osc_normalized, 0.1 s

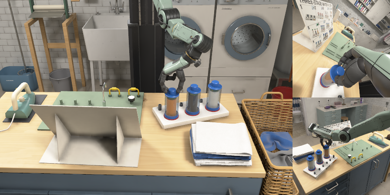R 710 79 1044, 1 0 -100, -25 -97 0, 37, tips 20 28 148, 31 85 150, 8 83 150, -13 49 80. Camera 1926 -94 1725, -86 3 -51, 5 100 -2

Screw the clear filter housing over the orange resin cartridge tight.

[0.002, 0.003, 0.018, 0.002, 0.001, 0.056, 0.67, 0.006, 0.057, -0.012, -0.002, -0.027, 0.000, 0.000, -0.029, -0.006, 0.000, 0.000, -0.012]
